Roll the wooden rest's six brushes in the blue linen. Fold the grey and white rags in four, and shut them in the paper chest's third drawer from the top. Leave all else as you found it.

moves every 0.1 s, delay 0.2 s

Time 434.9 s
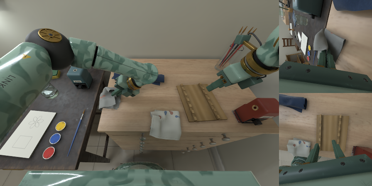C555 R571579310491596525594501533041e635530254 L468611322425567500567575500003e448538306 E500555

hold
hold
hold
L499499499500501500510
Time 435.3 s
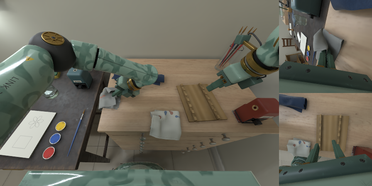C555 R571579310491596525594501533041e635530254 L468613323425567500567575500003e448539306 E500555

L498498499500500500507
L498497500e496501500
L498497500500500500505
L498497500
L498497499500500500505
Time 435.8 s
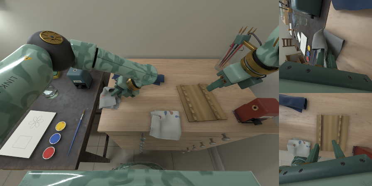C555 R572579311491596525594501533041e635530254 L467612323426567500567574500009e447539306 E500555

L499497499
L499497499
L502498500
L504499500
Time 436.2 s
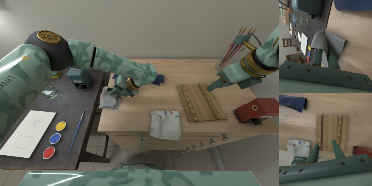C555 R572579311491596525594501533041e635530254 L466611323426567500567574500019e446539307 E500555

L506499499
L507498499
L507498500
L506499500
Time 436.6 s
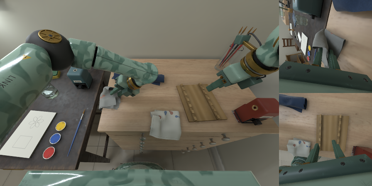C555 R571579311491596525594501533041e635530254 L468611323425567500567575500019e448538306 E500555

L506499499
L506499499
L507497500
L508496500
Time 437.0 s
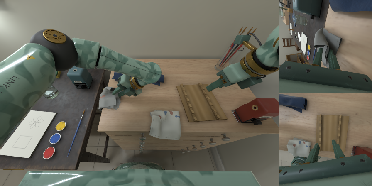C555 R571579311491596525594501533041e635530254 L471610322425567500567575500019e451538306 E500555

L508496499
L507496499
L507496500
L508495500501500499500
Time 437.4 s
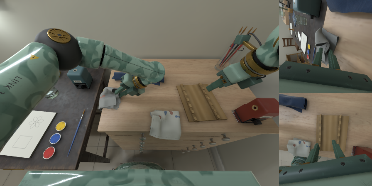C555 R571579311491596525594501533041e635530254 L474609322425567500567575500019e454537306 E500555

L508490500501500495500
L507485499500500491500e484492502
L506483499500500488500
L506484499500500489500
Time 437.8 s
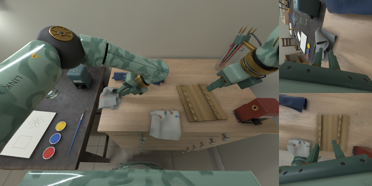C555 R571579311491596524594501533041e634530254 L477607323427569500569573500019e455535305 E500555

L504489500500500493500
hold
hold
hold
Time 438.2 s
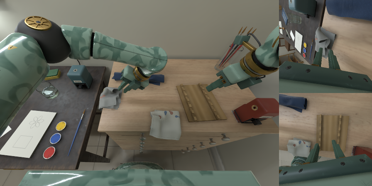C555 R572579311491596525594501533041e635530254 L480601323438578500578562500019e448532306 E500555

hold
L493498499500501492503
L487496499500501484505
L483495499500500480500
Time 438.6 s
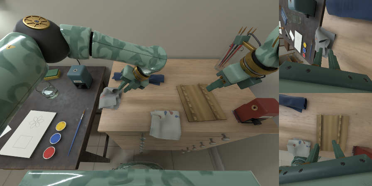C555 R571579311491596525594501533041e634530254 L480601323439579500579561500019e448532306 E500555

L484494499500500480503
L485494499499500480500e446517490
L485494499499500481503e449520487
L484494499500500481500
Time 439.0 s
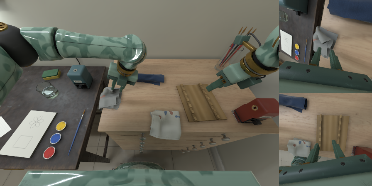C555 R572579311490596525594501533041e635530254 L473598323464593501593536499027e427535306 E500555

L485494500500500480504
L485497499500500480500
L484501499499500481504
L484503499499500481500
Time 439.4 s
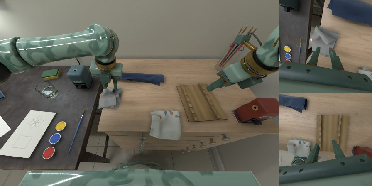C555 R571579310490596525594501533041e635530254 L467596322492600500600508500034e406543299 E500555

L484504500500500481504
L484503500500500481500
L483502499500500481504
L483502499500500481500
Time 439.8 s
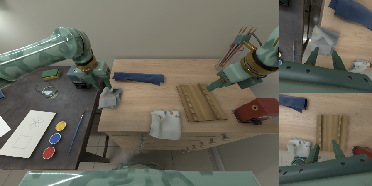C555 R572579311490596525594501533041e635530254 L460597322520598500598480499042e390552287 E500555

L484502499500500481504
L484501500500500481500
L484501500500500481505
L485505500500500483500
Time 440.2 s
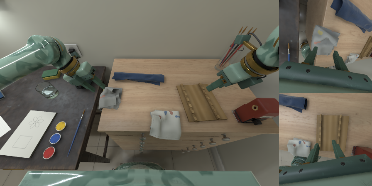C555 R572579311490596525594501533041e635530254 L453598322546589500589454500050e379557273 E500555

L487509500500500484505
L488510500500500485500
L489510500500500485505
L488510499500500485500
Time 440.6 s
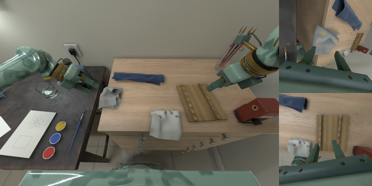C555 R572579311491596525594501533041e635530254 L447600322566575500575434500060e373560262 E500555

L488510499500500485505
L488510500500500485500
L489510500500500486503
L493512499500500488500
